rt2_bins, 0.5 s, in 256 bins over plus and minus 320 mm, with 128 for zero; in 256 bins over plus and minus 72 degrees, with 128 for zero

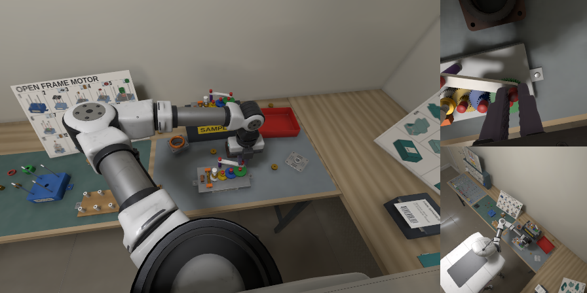R 603 -150 94, 0 0 -100, -1 -100 0, 12. Base. Head -9 52. Camera 244 -11 664, 61 -9 -79, -15 -99 0

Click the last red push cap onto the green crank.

0 127 129 125 128 128 128 255 128 128 128 128 128
